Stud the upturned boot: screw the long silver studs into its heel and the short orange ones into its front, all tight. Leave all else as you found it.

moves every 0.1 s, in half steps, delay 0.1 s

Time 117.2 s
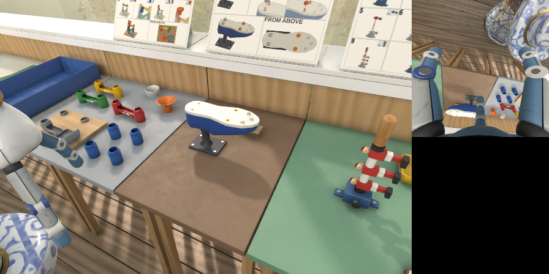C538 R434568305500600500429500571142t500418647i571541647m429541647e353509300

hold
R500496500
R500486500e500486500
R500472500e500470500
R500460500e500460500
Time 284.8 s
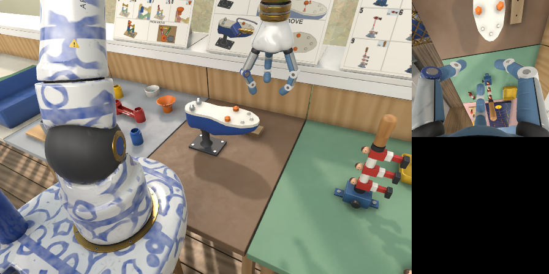C538 R528572386499600501593500536060t500463647i533519647m467519647e457483359

hold
hold
hold
hold
hold
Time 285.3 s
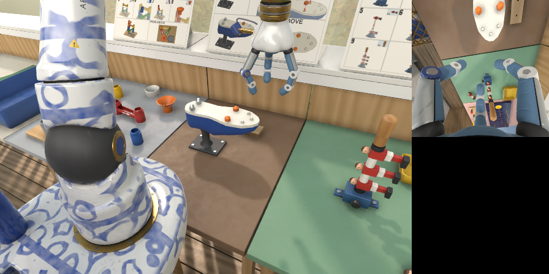C538 R528572386499600501593500536060t500463647i533519647m467519647e457483359

done
